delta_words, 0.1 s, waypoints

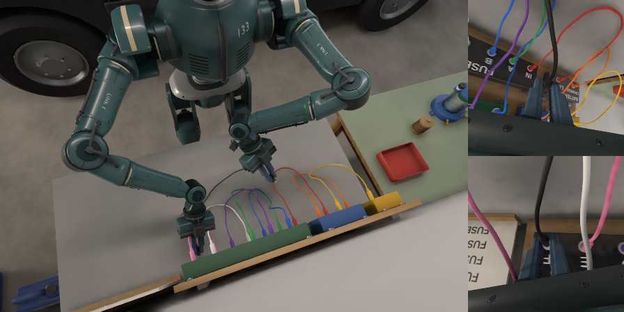R -69 883 45, 5 68 -74, 92 25 30, 11. L 163 790 266, 52 70 -48, 70 -3 72, 11. Base. Camera 1760, 5 92 39, 100 -5 0

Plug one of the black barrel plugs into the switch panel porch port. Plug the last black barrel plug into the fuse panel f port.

R right 4 up 1 near 11 tipaway 1 tipleft 1 close 11 L right 0 tipaway 0 close 11 B500500500
